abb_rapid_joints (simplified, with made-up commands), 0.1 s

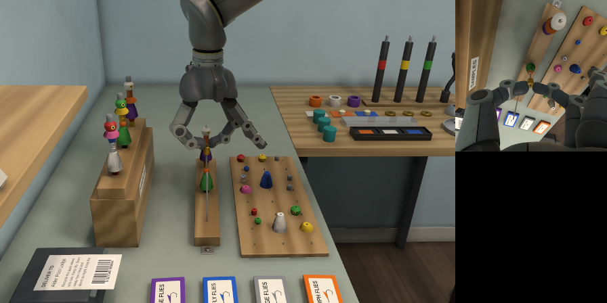R joints -36 45 -46 92 18 69 100, 652 49 127, 0 0 -100, -76 -65 0, 5, tips 0 -16 158, 30 111 168, 0 12 160, -30 111 168. Torso joints 734. Camera 370 827 538, 26 -85 -45, -95 -30 2
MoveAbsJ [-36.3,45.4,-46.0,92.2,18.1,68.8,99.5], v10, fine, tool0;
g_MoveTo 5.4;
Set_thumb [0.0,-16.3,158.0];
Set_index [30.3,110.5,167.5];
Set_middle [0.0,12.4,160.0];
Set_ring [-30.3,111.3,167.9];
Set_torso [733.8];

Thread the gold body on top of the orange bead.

MoveAbsJ [-35.6,47.3,-44.7,92.8,20.7,66.0,99.4], v150, fine, tool0;
g_MoveTo 0.0;
Set_thumb [0.0,-14.4,157.6];
Set_index [30.3,111.0,167.1];
Set_middle [0.0,9.6,158.7];
Set_ring [-30.3,117.0,163.2];
